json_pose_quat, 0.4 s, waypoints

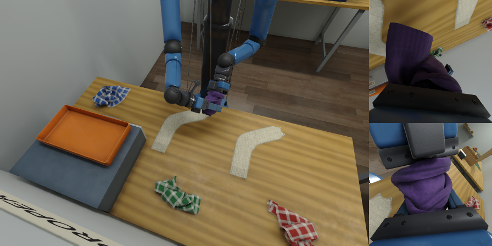R 462 137 181, -32 81 -48, 49 58 65, 62. L 469 126 189, 81 -3 -58, 37 79 49, 11. Base. Camera 1004 201 885, -50 -21 -84, -33 94 -4
{"right": {"position": [0.462, 0.137, 0.181], "rotation": [0.268, -0.150, -0.847, -0.433], "gripper": 0.062}, "left": {"position": [0.469, 0.126, 0.189], "rotation": [0.438, 0.293, 0.839, 0.136], "gripper": 0.011}, "base": [0.000, 0.000, 0.000]}

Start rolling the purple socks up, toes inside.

{"right": {"position": [0.449, 0.138, 0.183], "rotation": [0.340, -0.158, -0.822, -0.430], "gripper": 0.060}, "left": {"position": [0.457, 0.127, 0.189], "rotation": [0.371, 0.289, 0.871, 0.139], "gripper": 0.013}}
